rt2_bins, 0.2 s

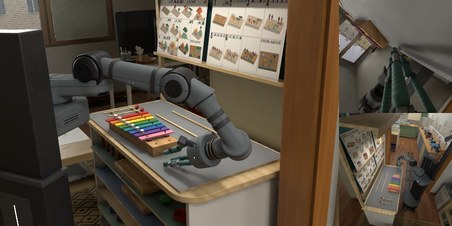R 207 -349 46, 28 87 -40, -9 -39 -92, 28. Base. Camera -839 -883 586, 85 43 -31, 44 -90 -4

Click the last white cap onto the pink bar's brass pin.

0 128 130 128 102 130 139 200 128 128 128
